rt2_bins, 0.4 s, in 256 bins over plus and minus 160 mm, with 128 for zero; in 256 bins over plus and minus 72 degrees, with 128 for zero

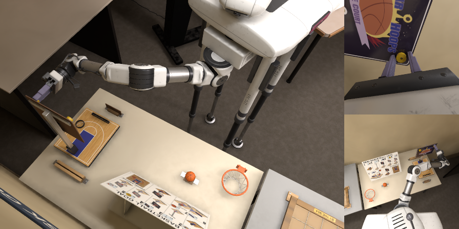R 878 -378 365, 96 28 2, -14 42 90, 33. Base. Camera 904 382 1220, -37 -35 -86, -72 70 2

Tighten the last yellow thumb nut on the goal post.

0 128 128 128 39 105 137 178 128 128 128
